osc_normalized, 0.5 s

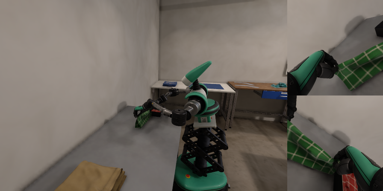R 525 62 90, 25 -1 -97, 96 -11 25, 0, tips 14 48 120, 19 59 125, 4 57 124, -12 53 122, -28 55 109. L 565 276 115, 25 -2 -97, -96 12 -25, 0, tips 17 -49 121, 20 -61 127, 4 -53 124, -13 -50 122, -27 -52 110. Base. Camera 23 1377 681, 38 -88 -29, -92 -40 -1

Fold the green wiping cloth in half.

[0.013, 0.001, 0.001, 0.001, -0.006, -0.008, 1.00, 0.000, 0.000, 0.000, 0.000, 0.000, 0.000, 0.000, 0.000, 0.000, 0.000, 0.000, 0.000, 0.000, 0.000, 0.000, 0.028, 0.001, 0.005, 0.001, -0.008, -0.007, 1.00, 0.000, 0.000, 0.000, 0.000, 0.000, 0.000, 0.000, 0.000, 0.000, 0.000, 0.000, 0.000, 0.000, 0.000, 0.000, 0.000, 0.000, 0.000]
